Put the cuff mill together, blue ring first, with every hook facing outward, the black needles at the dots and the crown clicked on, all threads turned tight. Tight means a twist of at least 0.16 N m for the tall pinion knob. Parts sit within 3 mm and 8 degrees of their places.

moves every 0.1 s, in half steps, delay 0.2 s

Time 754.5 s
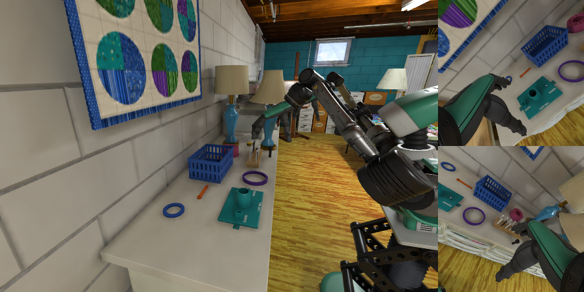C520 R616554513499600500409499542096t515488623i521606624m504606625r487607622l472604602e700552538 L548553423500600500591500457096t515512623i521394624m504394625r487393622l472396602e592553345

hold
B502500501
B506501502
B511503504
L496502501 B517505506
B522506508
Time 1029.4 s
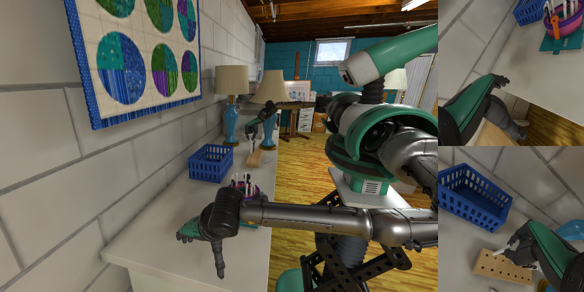C520 R546588534499600501414499551000t515536624i516558625m507545563r490542556l478542551e646538548 L492603344500600500556500417096t515517620i521389622m504388623r488388618l472391599e583543301

R463452358500542500500e346428460
R463462355500544500500
R463472351500546500500
R461486349500544500500e347456387
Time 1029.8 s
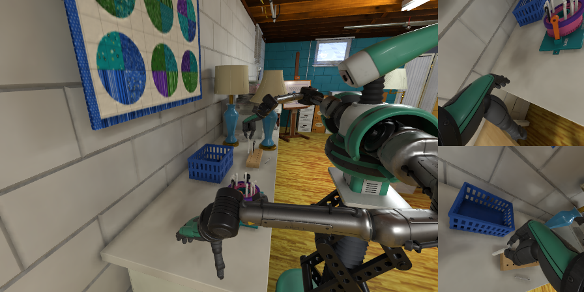C520 R537576501498600502436498577000t515536624i516558625m507545563r490542556l478542551e615524541 L492603344500600500556500417096t515517620i521389622m504388623r488388618l472391599e583543301

R461494349500544500500e369440360
R463498351500544500500e398424335
R466500359501542502500e426430325
R471506381501534502500e445470353
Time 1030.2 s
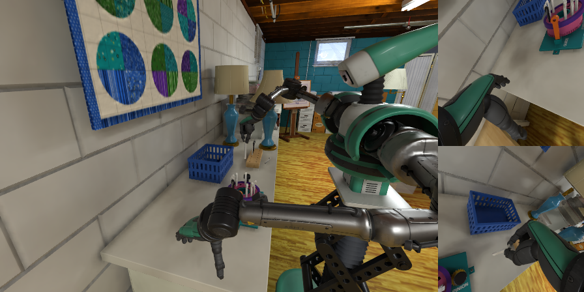C520 R529574474499600502461498592000t515536624i516558625m507545563r490542556l478542551e587512512 L492604344500600500556500417096t515517620i521389622m504388623r488388618l472391599e583543301

R480516407501526502500e459508395
R489534445498516501500e470526438
R493544476498508501500
R497536495
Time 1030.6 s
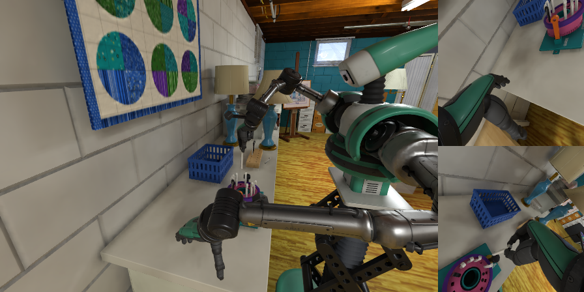C520 R524576450499600504484496599000t515536624i516558625m507545563r490542556l478542551e577510488 L492604343500600500556500417096t515517620i521389622m504388623r488388618l472391599e583543301

R502524499
R502510499
hold
hold
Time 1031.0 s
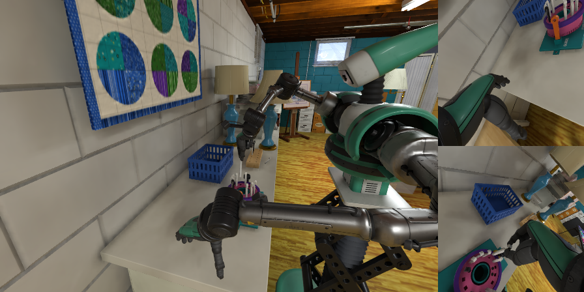C520 R523583449499600503486497599000t515536624i516558625m507545563r490542556l478542551e576513487 L492603344500600500556500417096t515517620i521389622m504388623r488388618l472391599e583543301

hold
hold
R502514499499500498500
R501530497501502497500
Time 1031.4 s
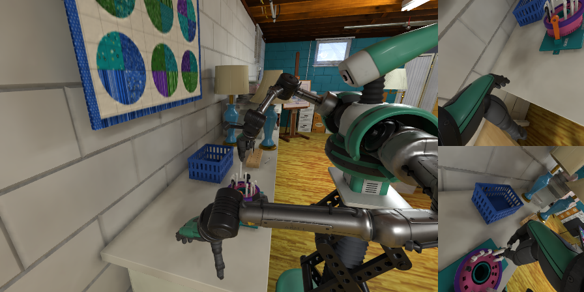C520 R523583449498600503486497599000t515536624i516558625m507545563r490542556l478542551e576513487 L492603344500600500556500417096t515517620i521389622m504388623r488388618l472391599e583543301

R501534497
R499526498
R500520500
R500516500
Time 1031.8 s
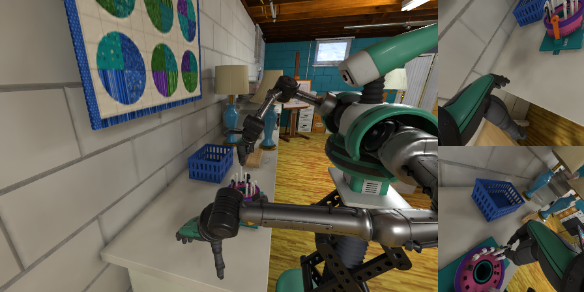C520 R523590448500600503486497599000t515536624i516558625m507545563r490542556l478542551e574517486 L492603344500600500556500417096t515517620i521389622m504388623r488388618l472391599e583543301

R500512500
R500508500
R502504499
R502502499
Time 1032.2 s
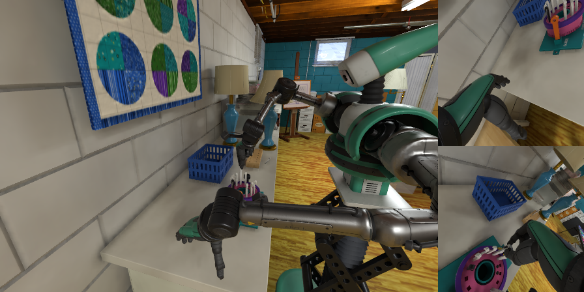C520 R523592448500600504486496599000t515536624i516558625m507545563r490542556l478542551e573518486 L492603344500600500556500417096t515517620i521389622m504388623r488388618l472391599e583543301

hold
hold
hold
R500514500e495516503
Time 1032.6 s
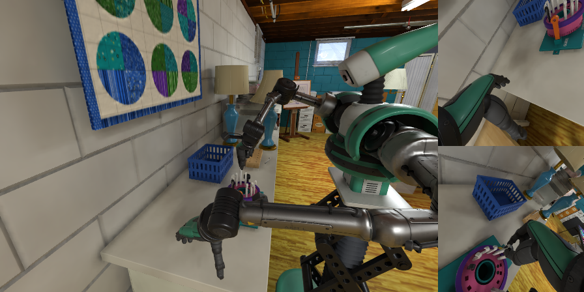C520 R523592448500600503486497599000t515536624i516558625m507545563r490542556l478542551e573518486 L492603344500600500556500417096t515517620i521389622m504388623r488388618l472391599e583543301

R500530500e490534507
R500538500
R500536500e493530505
R500526500e495524503
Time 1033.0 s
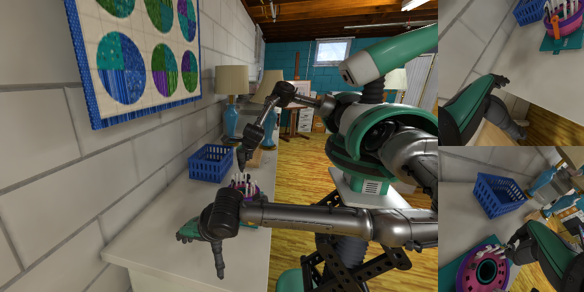C520 R523597448500600503486497599000t515536624i516558625m507545563r490542556l478542551e572523486 L492603344500600500556500417096t515517620i521389622m504388623r488388618l472391599e583543301

R501516502
hold
hold
hold
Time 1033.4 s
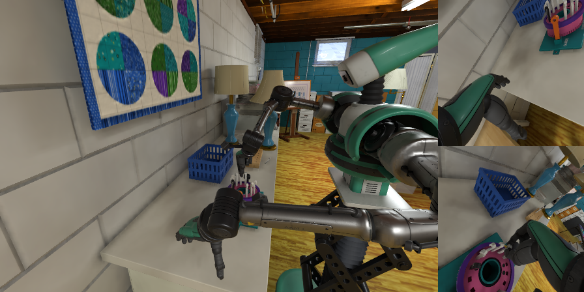C520 R523601448500600504486496599000t515536624i516558625m507545563r490542556l478542551e571527487 L492603344500600500556500417096t515517620i521389622m504388623r488388618l472391599e583543301

Rt501509497i501492497r500501500
R500498500t500503499i500497499
Rt500499500i500501500r500499500
R500494500t500499500i500501500r500499500
R500474500t500498500i500502500
R502454506t500498500i500502500
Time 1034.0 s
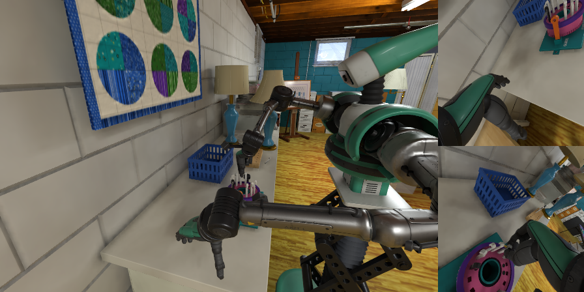C520 R523601448500600504486496599003t515535624i516560625m507545563r490542556l478542551e571526487 L492603344500600500556500417096t515517620i521389622m504388623r488388618l472391599e583543301

R507450524500494500500t500498500
R514462549499486498500t500497500m500500502r500499502l500499501
R522482585499476498500m500499507r500499506l501498505e537468589
R529498616497468499500i499501500m500499505l500499504e557468614
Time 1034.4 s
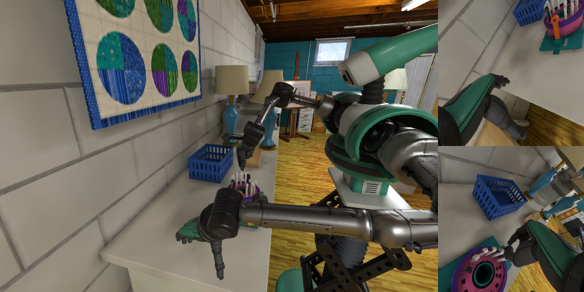C520 R524592453500600503482497598006t515532624i516562625m507545563r490541557l478541551e574521493 L492604344500600500556500417096t515517620i521389622m504388623r488388618l472391599e583543301

R535506639497462499500m499498505l500499503
R540508650500460500500m499498504r500500502l500500502
R541508651500458500500r500500502e624500633
R541506651500458500500m500500502r500500502l501500502e642514621
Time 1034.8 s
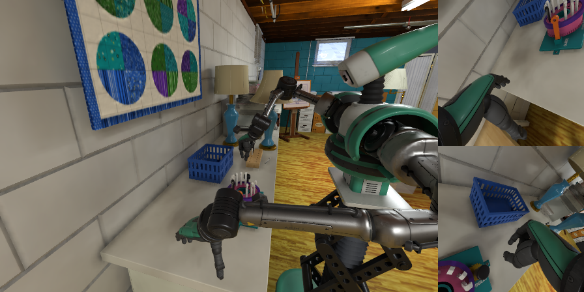C520 R531593480499600502457498590007t515531624i515563625m506542570r490541562l478540556e590517520 L492603344500600500556500417096t515517620i521389622m504388623r488388618l472391599e583543301

R541506651499458498500m500501502r500500502e660532608
R540506652499458498500r500500502l500500502e671554589
R539508648500458500500l500500502e672588566
R540508645500460500500m500501501r500500501e665610542
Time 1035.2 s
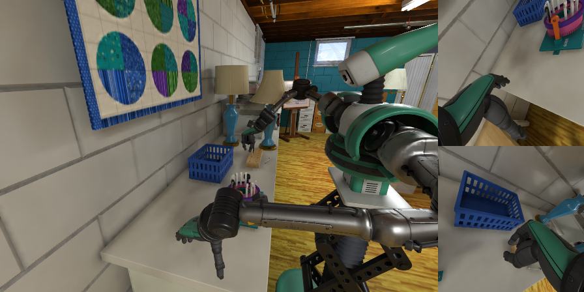C520 R541594516499600501428499570007t515531624i515563625m506543573r490541565l478540558e623523543 L492603344500600500556500417096t515517620i521389622m504388623r488388618l472391599e583543301

R540508650500460500500m500501501e647598513
R539508655502460499500
R538508646502460499500
R534512634500462500500
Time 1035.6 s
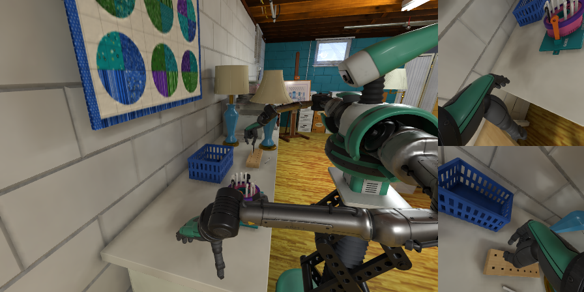C520 R548596543499600500413500549008t515531624i515563625m506543574r490541566l478539559e653542548 L492603344500600500556500417096t515517620i521389622m504388623r488388618l472391599e583543301

R525524599501472502500
R516534562503482501500
R509534528
R504524509500496500500
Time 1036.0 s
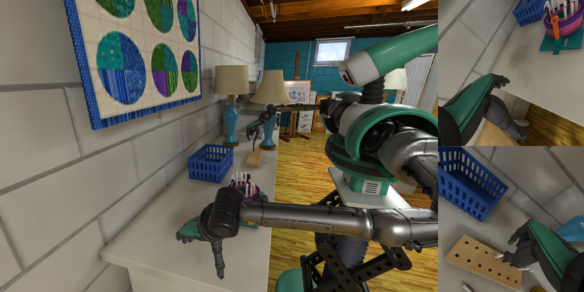C520 R554602565500600500404500529008t515531624i515563625m506543574r490541566l478539559e661546546 L492603344500600500556500417096t515517620i521389622m504388623r488388618l472391599e583543301

R500512500
hold
hold
hold
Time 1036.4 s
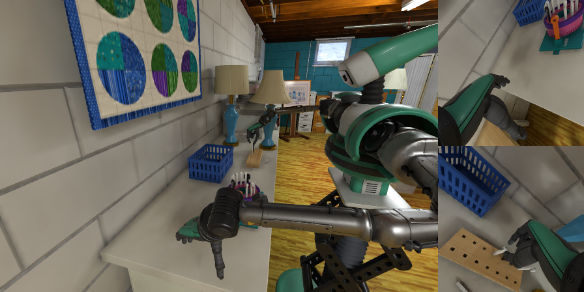C520 R554604566499600500404499528008t515531624i515563625m506543574r490541566l478539559e660546546 L492603344500600500556500417096t515517620i521389622m504388623r488388618l472391599e583543301

hold
R500512500
R500526500
R502528499
R502520499
R500510500
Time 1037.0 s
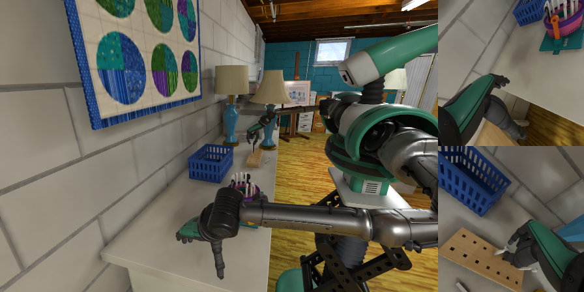C520 R554608566499600500404499528008t515531624i515563625m506543574r490541566l478539559e660546546 L492603344500600500556500417096t515517620i521389622m504388623r488388618l472391599e583543301

hold
hold
hold
Rt500505500i500495500
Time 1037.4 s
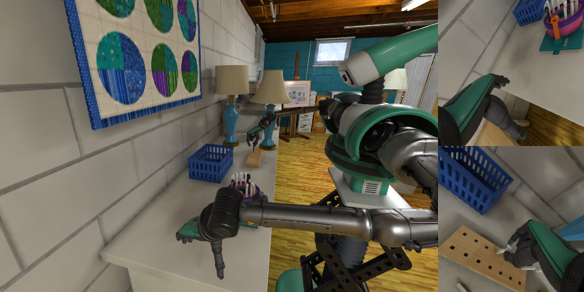C520 R554610566499600500404499528008t515531624i515563625m506543574r490541566l478539559e660546546 L492603344500600500556500417096t515517620i521389622m504388623r488388618l472391599e583543301

hold
Rt500505500i501495500
Rt500505500i501494500
Rt501504499i501495499
Rt501508497i501491497m500500498r500500498l501500498
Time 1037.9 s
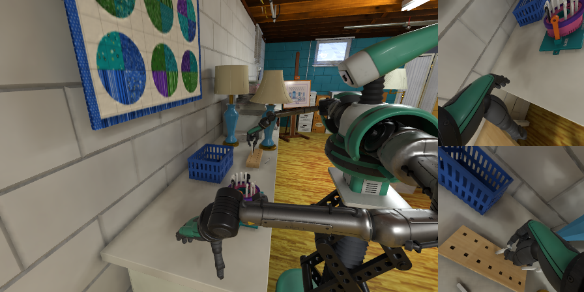C520 R554610566499600500404499528002t515535625i516559626m506544574r490541566l478539559e660546546 L492603344500600500556500417096t515517620i521389622m504388623r488388618l472391599e583543301

Rt501512495i502488495m500500497r500500497
Rm500500497l501500497
Rt501514496i502488496m500500497r500500497
Rm500500497r500500497l501500498
Rm500500497l500500498
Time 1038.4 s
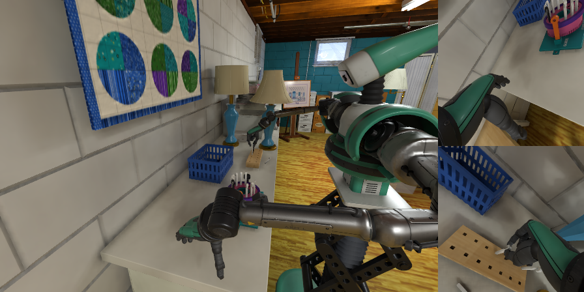C520 R554610566499600500404499528000t515535624i516557625m506544571r490540563l479540557e660546546 L492603344500600500556500417096t515517620i521389622m504388623r488388618l472391599e583543301

Ri502487495m500500497r500500497l500500498
R500490500
R500472500m500500497r500501497l500501498
R499454498
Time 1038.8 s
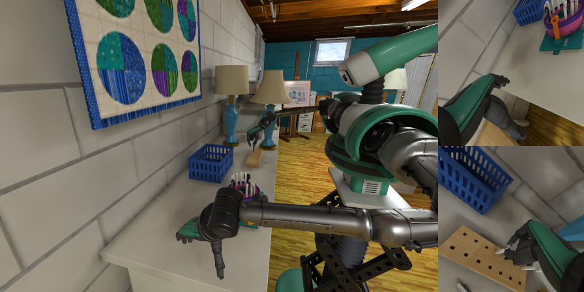C520 R554610566499600500404499528000t515536624i516558626m506544567r490540560l479540554e660546546 L492603344500600500556500417096t515517620i521389622m504388623r488388618l472391599e583543301

R499442496t502513496m500500497r500501498l500501498
R495432482502496499500
R488422457502490499500
R480416429500484500500m500501499r499501499l500501499
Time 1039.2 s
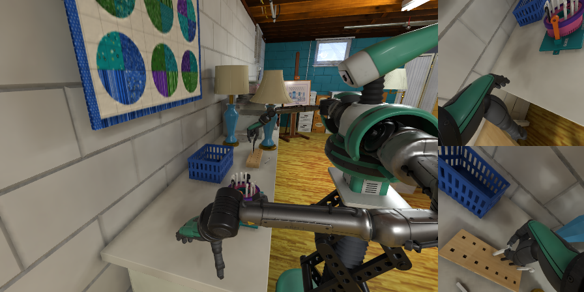C520 R554600565499600500404499528000t515536624i516558625m507544564r490541557l478541552e661546546 L492603344500600500556500417096t515517620i521389622m504388623r488388618l472391599e583543301

R474410406500478500500
R469418388500474500500
R466434373497470499500
R463458362497468499500
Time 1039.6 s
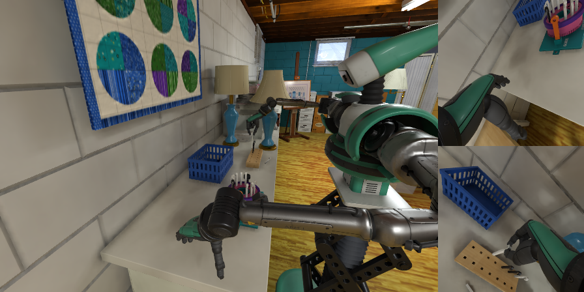C520 R550582549499600501401499516000t515536624i516557625m507545563r490542556l478542551e657542547 L492603344500600500556500417096t515517620i521389622m504388623r488388618l472391599e583543301

R461478359500468500500e439462503
R460492358500468500500e431458502
R462496356498466501500e422458496
R463500355498466501500e416460490
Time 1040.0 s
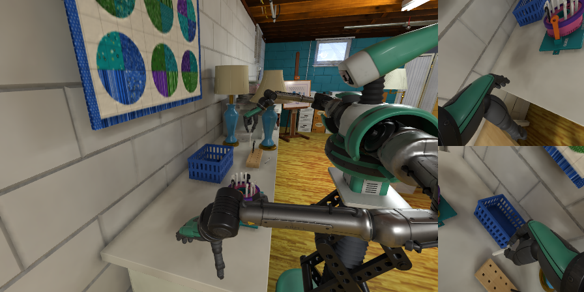C520 R540574517499600501401499490000t515536624i516557625m507545563r490542556l478542551e644534548 L492603344500600500556500417096t515517620i521389622m504388623r488388618l472391599e583543301

R462500356498468501500e408460483
R462500356497468502500e400460472
R460502355497466502500e396466462
R459500356498466501500e392474453
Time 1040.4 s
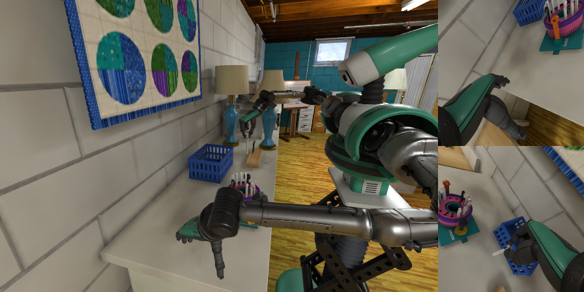C520 R533574490499600501405499469000t515536624i516557625m507545563r490542556l478542551e624526544 L492603344500600500556500417096t515517620i521389622m504388623r488388618l472391599e583543301

R459500356498466501500e391478441
R459498356497466502500e397482432
R462500356497468502500e401492423
R463500365497470502500e411500420
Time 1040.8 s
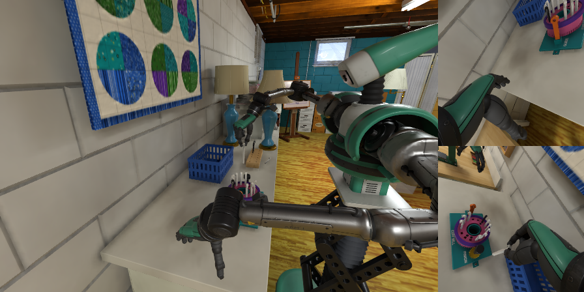C520 R524574456499600500417499444000t515536624i516557625m507545563r490542556l478542551e601520532 L492603344500600500556500417096t515517620i521389622m504388623r488388618l472391599e583543301

R465502383497474502500e426506425
R473518412497480502500
R483542444497486502500
R491558472
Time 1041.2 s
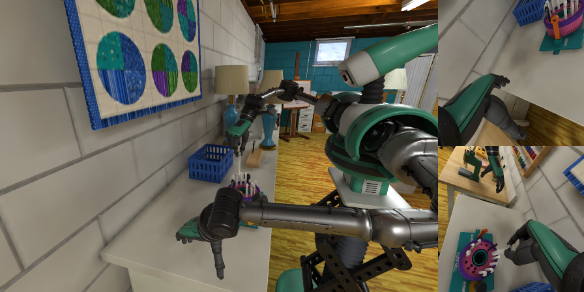C520 R517574433499600499428498430000t515536624i516557625m507545563r490542556l478542551e585521516 L492604344500600500556500417096t515517620i521389622m504388623r488388618l472391599e583543301

R497560492498498501500
R498546501
R498530501e496508498
R500516500
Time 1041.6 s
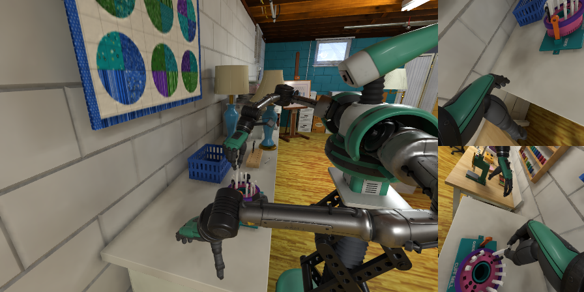C520 R516587428498600498432497427000t515536624i516557625m507545563r490542556l478542551e582527514 L492603344500600500556500417096t515517620i521389622m504388623r488388618l472391599e583543301

R500504500501500502500
hold
hold
hold
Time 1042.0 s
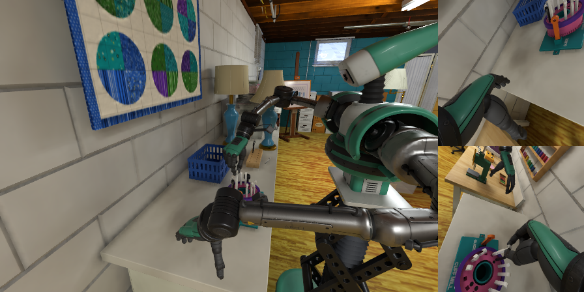C520 R516589427498600498432497427000t515536624i516557625m507545563r490542556l478542551e581527514 L492603344500600500556500417096t515517620i521389622m504388623r488388618l472391599e583543301

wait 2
R500506500502504499500
R502512499
R502512499502504499500
R500510500
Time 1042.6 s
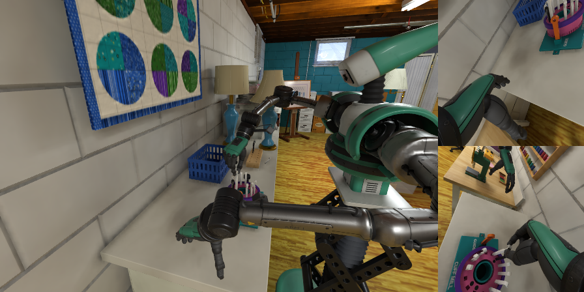C520 R516590428498600499431498428000t515536624i516557625m507545563r490542556l478542551e581527513 L492603344500600500556500417096t515517620i521389622m504388623r488388618l472391599e583543301

R500510500
R500508500
R500504500
hold
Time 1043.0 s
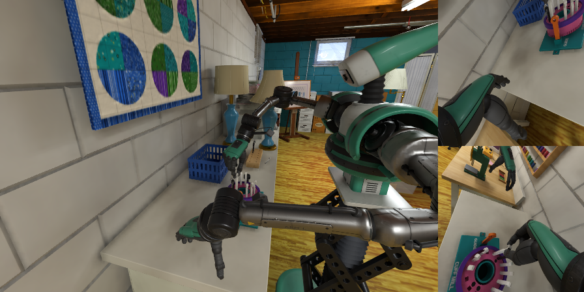C520 R516592427498600499430499429000t515536624i516557625m507545563r490542556l478542551e581528513 L492603344500600500556500417096t515517620i521389622m504388623r488388618l472391599e583543301

hold
hold
R501516502
R501532502
R502538499
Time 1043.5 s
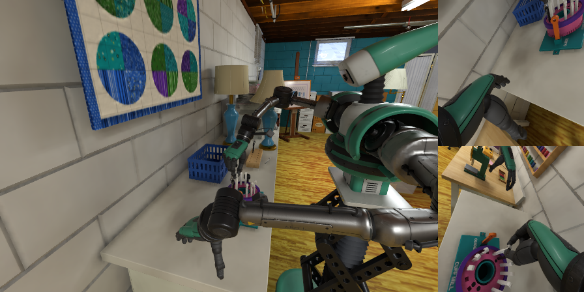C520 R516593428498600500430499429000t515536624i516557625m507545563r490542556l478542551e580528513 L492603344500600500556500417096t515517620i521389622m504388623r488388618l472391599e583543301

R500534500e495506493
R500526500e496506498
R500516500e501508497
R500502500t503513495i502488496r500501500
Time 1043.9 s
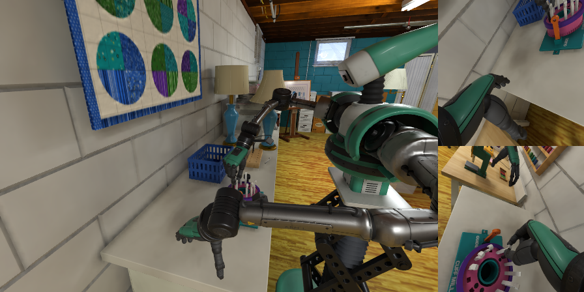C520 R516601428499600500430499429000t515536624i516557625m507545563r490542556l478542551e579531512 L492604344500600500556500417096t515517620i521389622m504388623r488388618l472391599e583543301

hold
hold
hold
R500498500t501510497i502491497
